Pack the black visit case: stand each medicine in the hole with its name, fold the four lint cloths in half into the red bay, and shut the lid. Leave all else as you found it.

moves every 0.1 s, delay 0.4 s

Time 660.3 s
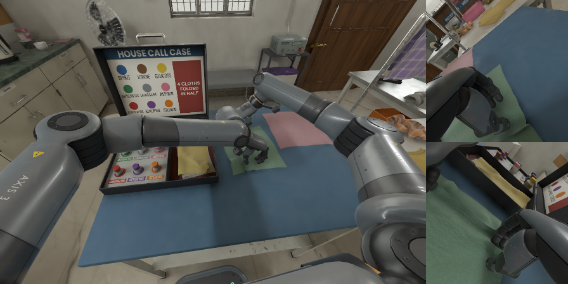C546 R530622386499600500402499481027t516526624i525566624m506572625r487541567e586564313 L539621345501600500402501482028t517479624i525434624m506435625r487460567e437553303 E489546

Rt500506500i500495500 Lt500497500i500505500m500505500
Rt501507500i500495500 Li500505500m500506500
Rt501507500i499495500 Li499506500m500506500
R498503500t501503499i499494500 L498504500i499506500m500501499
Ri499494500 Li499506500
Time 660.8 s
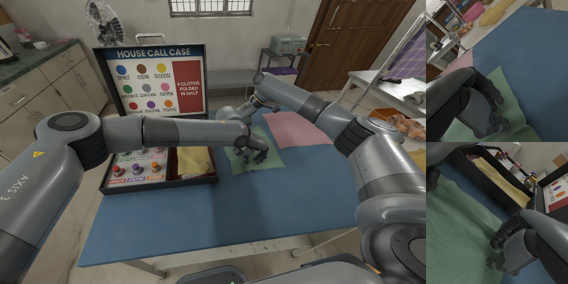C546 R531621386500600500402500481021t516529624i525559625m506573625r487541567e586564313 L539621345502600501402502482021t516478624i525439625m506443625r487460567e437553303 E489546

Ri499493499 Li499506499
Rt501512497i500496498m500496499r500500499 Lt501492499i500503499m500504499
Rt502520495i500495497m500494498r500500497 Lt501485497i499506497m500506498r500500498
Rt502524492i500494496m500492497 Lt502479495i499508496m500509496r500500497
R500503500i499493497r500500497 Lt502480494i499507496m500508496
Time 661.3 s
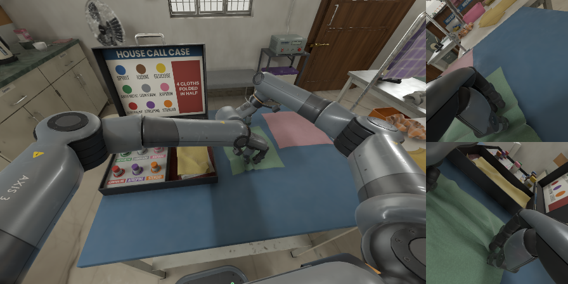C546 R530621386500600500402500482015t516531625i524553625m506572625r487541567e585564313 L539621345502600501402502483016t516478624i524447626m506445625r487460567e436553303 E489546

Rr500500497 L501502500t502485496i499507498r500500497
Rr500500497 Lm500505498r500500497
Rt504513495m500499500r500500497 Lt502485496m500506498r500500497
Ri499490496r500500497 Lt502484495i499509496m500507497r500500497
Lt502483495i499510496m500508497r500500497
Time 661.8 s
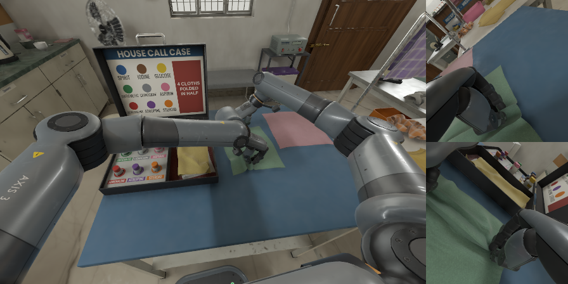C546 R530621386500600500402500481000t515541622i524552624m506564622r487541564e585564313 L538621345502600500402502482000t517467622i524452623m506452622r487460564e436553303 E489546

Rm500499500r500501497
Rt504506498i499493497m500500501r500500499 Lt502486496i499507497m500504498
R502505499t503491502i501508501m500505502r500500503 Lt501497499i501492501m500490501r500500503
Rt500477504i502520501m500511502r500500507 Lt501511500i502476501m500479501r500501506
R501505500t500474503i502524500m500513501r500500507 Lt501516501i503472501m500476502r500500507
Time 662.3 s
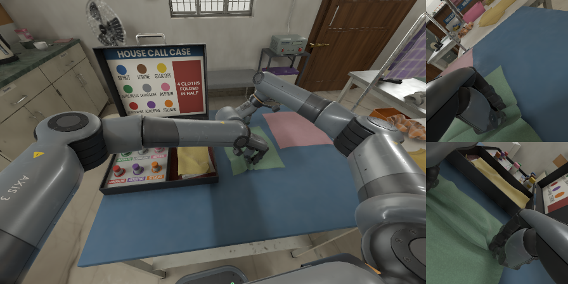C546 R530621387499600500402499481000t515547620i524552625m506563622r487541559e585564313 L539621345502600501402502482000t516467623i524452624m506453623r487459560e436553303 E489546

Rt501473501i502520499r500500505 Lt500517501i503471499m500483500r500500505
Rt502485500i502517499 Li502476498m500486500
Rt502490500i501511499m500503501 Lt500508500i502484498m500489500
Rt501494500i501507500m500503501 Lt500508500i500496500m500494500
Rt501496500 Li500504501
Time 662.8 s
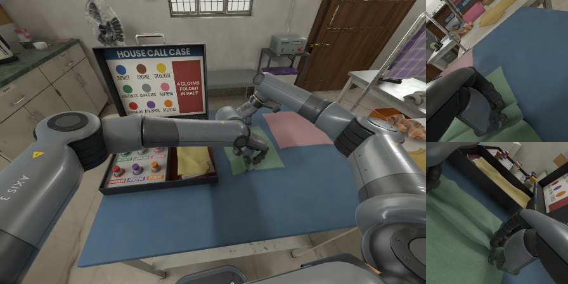C546 R531622386500600500402500482023t515529623i525564625m506572624r487541564e585564313 L539621345502600500402502482021t517475623i525440624m506436624r487460564e436553303 E489546

R499499500t500498500i500505500 L498500500t500507501i499507502
R499491500t500506500i500499501m500499500 L498493500t500500501i500501501
R499486500t500513499i500495500m500496499r500500498 L499488500t500493500i500500501m500502500r500500499
R500490499t500519498i499490500m500492498r500500497 L500490500t501486499i500501500m500504500r500500497
Rt499499500i500500501m500501500r500499500 Lt501487498i500504500m500505499
